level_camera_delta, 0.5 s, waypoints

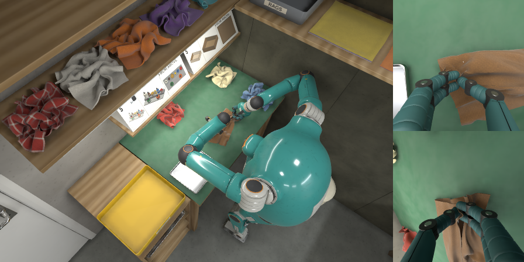R 254 1396 948, -36 89 28, 63 46 -63, 0, tips 0 -4 146, 12 4 147, -12 7 147. L 105 1392 799, -20 97 16, 71 3 71, 0, tips 0 7 142, 12 -6 145, -12 -5 144. Base. Camera 1422, 1 86 51, 100 -1 0

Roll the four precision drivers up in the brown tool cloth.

R496502503497500497500t500516492i500489495m500487494 L499503501501500501500t500493497i500506498m500507497 B500500500
